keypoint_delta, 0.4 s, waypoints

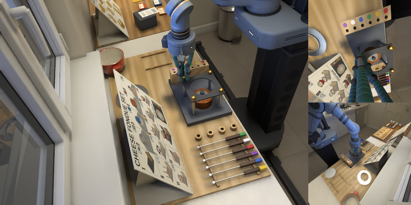R 28 712 787, 0 100 0, 78 0 62, 14. Base. Camera 1662, -10 73 68, 99 13 0

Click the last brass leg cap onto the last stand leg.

R500510500511501508489501491
